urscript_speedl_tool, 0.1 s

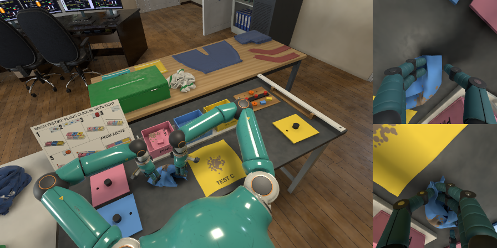R -83 800 474, 0 100 -1, -27 -1 -96, 1, tips 0 -9 143, 12 9 145, -12 9 145. L -245 820 457, 0 100 0, -82 0 57, 35, tips 0 27 145, 12 -25 147, -12 -26 146. Base. Camera 850, -6 71 70, 100 9 0

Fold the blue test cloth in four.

speedl(in_tool([0.000, 0.000, 0.000, 0.00, 0.00, 0.00]), a=5) # right
rq_move(255) # right
set_thumb([0.000, 0.000, 0.000]) # right
set_index([0.000, 0.000, 0.000]) # right
set_middle([0.000, 0.000, 0.000]) # right
speedl(in_tool([-0.002, -0.002, 0.031, 0.00, 0.00, 0.00]), a=5) # left
rq_move(184) # left
set_thumb([0.000, 0.000, 0.000]) # left
set_index([0.000, 0.000, 0.000]) # left
set_middle([0.000, 0.000, 0.000]) # left
set_base([0.000, 0.000, 0.00])
